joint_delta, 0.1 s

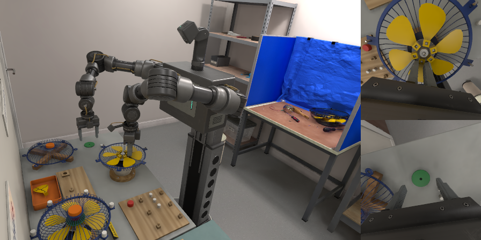R joints 97 49 -119 108 -67 -2 65, 474 -358 54, 0 0 -100, -99 12 0, 76. L joints 109 -4 -115 108 -60 11 -16, 420 -7 130, 0 0 -100, -60 -80 0, 13. Torso joints 778. Base. Camera 927 823 768, -63 -65 -42, -75 66 11

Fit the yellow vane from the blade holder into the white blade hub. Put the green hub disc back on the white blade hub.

L501500501499499501505515 B500500500
